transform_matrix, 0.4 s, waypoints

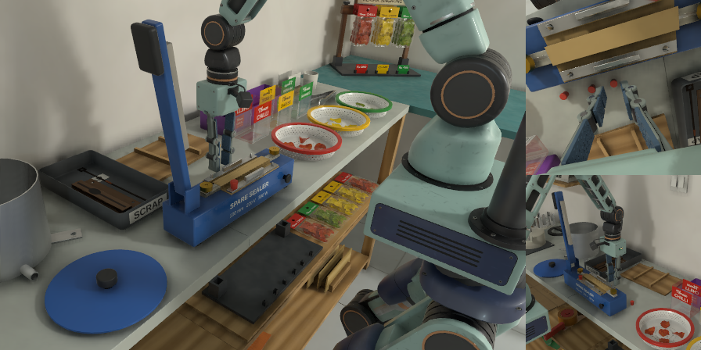R 485 50 852, -1 1 -100, 4 100 0, 28. Base. Camera -65 735 1307, 47 -74 -49, -82 -57 7
matrix: -0.999 0.045 -0.007 0.485 0.045 0.999 0.005 0.050 0.007 0.005 -1.000 0.852; gripper: 0.028
base: 0.000 0.000 0.000

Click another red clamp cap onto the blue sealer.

matrix: -0.999 0.045 -0.001 0.485 0.045 0.999 0.002 0.051 0.001 0.002 -1.000 0.807
